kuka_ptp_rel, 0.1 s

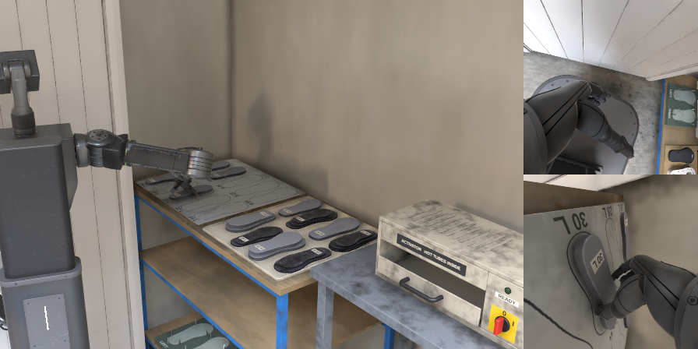R joints 110 114 -135 113 28 -29 3, 377 -559 863, 22 -58 -79, 94 35 0, 32, tips 12 9 105, 13 69 105, 6 38 53, -9 36 47, -18 35 42. L joints -22 3 -25 55 63 -13 30, 154 10 471, -3 -88 -48, -53 -39 75, 81, tips 13 10 103, 18 -89 104, 3 -90 105, -10 -90 102, -24 -88 86. Torso joints 714. Base. Camera -1863 -92 1804, 88 -30 -36, -32 -95 0

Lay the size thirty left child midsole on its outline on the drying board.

R: GRIP(34.1)
R: SET_thumb({thumb_x -0.8, thumb_y -0.9, thumb_z 0.1})
R: SET_index({index_x -0.6, index_y 2.3, index_z 0.1})
